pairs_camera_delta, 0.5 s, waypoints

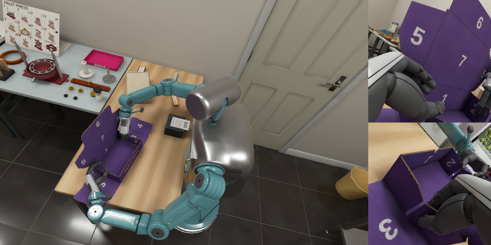R -338 87 1190, -18 62 77, -7 77 -64, 0, tips 16 40 124, 20 53 124, 7 50 125. L -407 222 1021, 27 -56 78, 82 56 12, 26, tips 16 -27 124, 21 -68 125, 5 -67 125. Base. Camera 1070, 16 -61 -77

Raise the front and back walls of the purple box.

R: position x=+0 y=+5 z=+8 rotation rx=+0.4 ry=+0.5 rz=-0.6 thumb thumb_x=-1 thumb_y=+37 thumb_z=-21 index index_x=-1 index_y=-25 index_z=-15 middle middle_x=-2 middle_y=-9 middle_z=-5 | L: position x=+11 y=+12 z=+8 rotation rx=+1.2 ry=-3.4 rz=-2.7 grip=+9 thumb thumb_x=-10 thumb_y=+8 thumb_z=+0 index index_x=+0 index_y=+0 index_z=+0 middle middle_x=-2 middle_y=-3 middle_z=+1 | base forward=+0 left=+0 turn_left=+0.0
